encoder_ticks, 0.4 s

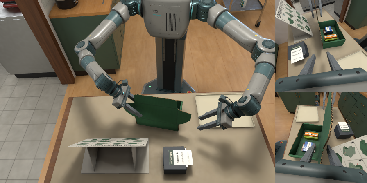R joints 77 27 -73 79 -76 69 -46, 705 -10 169, -2 64 -76, 100 3 0, 51. L joints 86 50 -89 68 -53 76 -78, 710 307 166, 1 -64 -77, -100 0 -1, 50. Torso joints 742. Base. Camera 1316 251 1138, -58 -25 -77, -28 96 -10
2927,2357,1218,2942,1186,2832,1524,51,3025,2614,1038,2820,1445,2907,1158,50,742,0,0,2048

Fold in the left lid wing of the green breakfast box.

2927,2357,1218,2942,1187,2832,1523,51,3028,2610,1034,2811,1447,2903,1170,50,742,0,0,2048
